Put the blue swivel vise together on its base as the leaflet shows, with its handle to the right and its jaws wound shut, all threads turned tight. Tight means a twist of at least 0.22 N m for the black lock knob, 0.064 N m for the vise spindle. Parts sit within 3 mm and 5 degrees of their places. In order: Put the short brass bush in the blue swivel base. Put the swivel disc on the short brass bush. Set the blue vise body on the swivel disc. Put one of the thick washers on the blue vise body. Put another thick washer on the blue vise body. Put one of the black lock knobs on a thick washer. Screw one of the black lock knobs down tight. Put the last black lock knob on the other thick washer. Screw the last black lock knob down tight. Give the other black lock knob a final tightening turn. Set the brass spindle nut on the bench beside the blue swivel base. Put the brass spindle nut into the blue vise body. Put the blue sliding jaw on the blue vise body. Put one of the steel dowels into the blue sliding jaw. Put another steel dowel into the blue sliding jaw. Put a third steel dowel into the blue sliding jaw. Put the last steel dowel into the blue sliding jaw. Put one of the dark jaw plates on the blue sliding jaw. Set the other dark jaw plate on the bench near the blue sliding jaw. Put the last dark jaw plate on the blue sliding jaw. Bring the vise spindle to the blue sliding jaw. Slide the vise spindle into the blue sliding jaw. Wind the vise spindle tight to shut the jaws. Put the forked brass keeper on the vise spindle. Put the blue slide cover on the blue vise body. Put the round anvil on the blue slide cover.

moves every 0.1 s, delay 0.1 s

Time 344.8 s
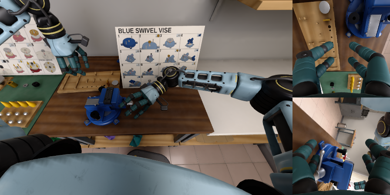C556 R486588292424531443483406471096t519444631i519556631m481556631r481442631e593554287 L433569332500600500502500400030t519523631i519477631m481477631r481523631e385541278

R499463534
R499488547r500501500
R498512548r500502501
R499536533
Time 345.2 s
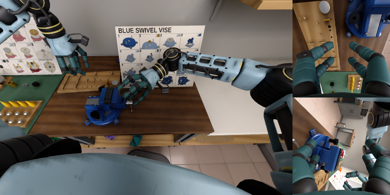C556 R486576302424531443483406471096t519444631i519556631m481556631r481443631e589547289 L433569332500600500502500400030t519523631i519477631m481477631r481523631e386541278

R499549512
R501548484
R501536462
R502511450r500498499
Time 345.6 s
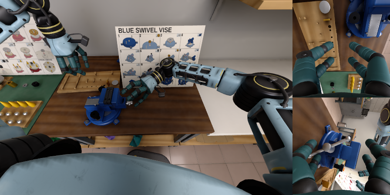C556 R486593307424530442484405472096t519444631i519556631m481556631r481446632e583556290 L433569332500600500502500400030t519523631i519477631m481477631r481523631e386541277

R502487450
R501463465r500498499
R501451485e509471497 Le501499501
R500455513
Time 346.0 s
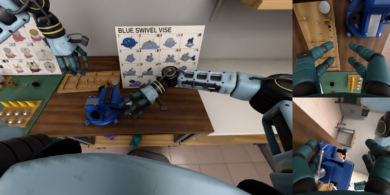C556 R486587292424531443483406471096t519444631i519556631m481556631r481442630e592554287 L433569332500600500502500400030t519523631i519477631m481477631r481523631e385541278

R499468531r500501501
R499483529r500502501
hold
hold
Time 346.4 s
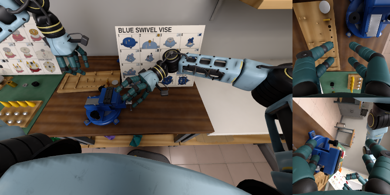C556 R485576301424531443483406472096t519444631i519556631m481556631r481443631e590547288 L433569332500600500502500400030t519523631i519477631m481477631r481523631e386540277

hold
hold
hold
hold
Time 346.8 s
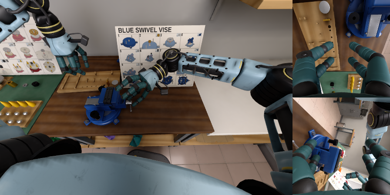C556 R485576301424531443483406472096t519444631i519556631m481556631r481444631e589547289 L433569332500600500502500400030t519523631i519477631m481477631r481523631e386540278

R500500499
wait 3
R501500500
R501500503
R501500505
